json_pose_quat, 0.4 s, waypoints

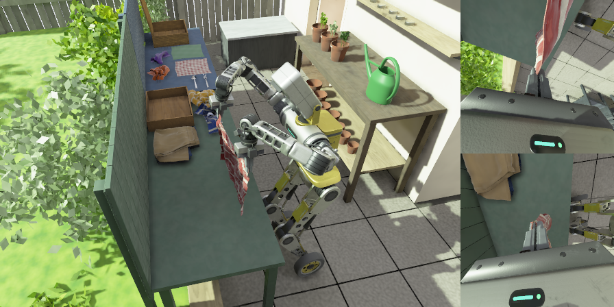R 411 -208 1157, 7 -20 -98, -100 -1 -7, 2. L 411 203 1158, 8 20 -98, -100 0 -8, 2. Base. Camera 769 1112 2112, -22 -71 -66, -95 32 -3
{"right": {"position": [0.411, -0.208, 1.157], "rotation": [0.044, 0.704, -0.702, 0.097], "gripper": 0.002}, "left": {"position": [0.411, 0.203, 1.158], "rotation": [0.097, -0.706, 0.701, 0.042], "gripper": 0.002}, "base": [0.000, 0.000, 0.000]}

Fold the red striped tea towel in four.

{"right": {"position": [0.401, -0.207, 1.141], "rotation": [0.110, 0.699, -0.696, 0.126], "gripper": 0.000}, "left": {"position": [0.403, 0.203, 1.142], "rotation": [0.126, -0.699, 0.695, 0.110], "gripper": 0.000}, "base": [0.000, 0.000, -0.001]}
